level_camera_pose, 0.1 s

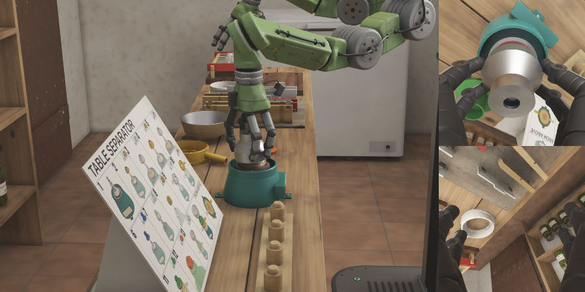R 40 390 2181, -33 94 9, -78 -22 -58, 126, tips 18 -71 146, 18 71 147, -18 71 147, -18 -71 147. L 53 479 1415, 0 100 0, 50 0 -87, 64, tips 18 40 146, 18 -40 146, -18 -38 146, -18 38 146. Base. Camera 594, -1 32 95, 100 3 0
R510598795467594509422478442126t500500500i500500500m500500500r500500500 L513620604500600500550500413064t500500500i500500500m500500500r500500500 B500500500

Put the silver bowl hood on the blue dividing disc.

Rt500501501r500499500 L513620604500600500550500413046t500486498i500519497m500518497r500482497
